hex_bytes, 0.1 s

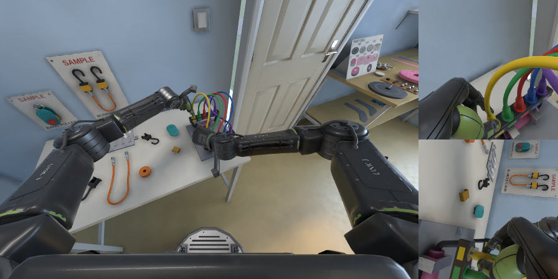R -18 482 417, 18 64 75, -97 0 23, 2, tips 17 35 124, 16 59 126, 7 45 63, -10 43 56, -22 42 51. L -89 477 589, 39 92 10, 19 3 -98, 2, tips 17 -34 124, 16 -58 125, 7 -45 63, -10 -43 56, -22 -42 51. Base. Head 0 50. Camera 1393, 0 77 64, 100 0 0

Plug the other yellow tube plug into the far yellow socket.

800800800800800800FFF8008008008008008008008008008008008008008008007FF800806800800800FFF800800800800800800800800800800800800800800800800800800800800
